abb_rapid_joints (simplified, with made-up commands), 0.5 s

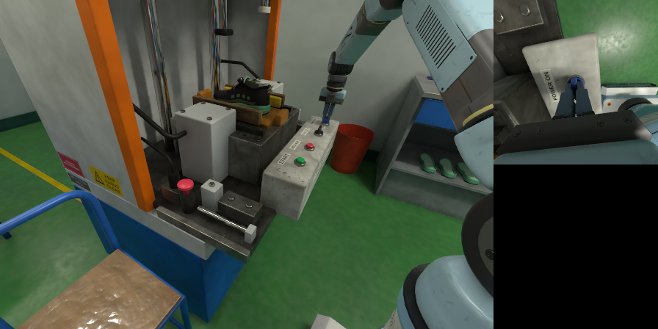R joints 50 54 -8 72 8 55 -159, 635 -656 816, 0 0 -100, -99 -17 0, 9. Camera 346 310 1173, 50 -67 -55, -78 -62 5
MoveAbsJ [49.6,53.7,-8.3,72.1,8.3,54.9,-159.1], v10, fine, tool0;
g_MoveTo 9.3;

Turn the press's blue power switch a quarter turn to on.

MoveAbsJ [47.0,54.1,-13.1,72.2,13.1,55.3,-143.5], v40, fine, tool0;
g_MoveTo 0.0;
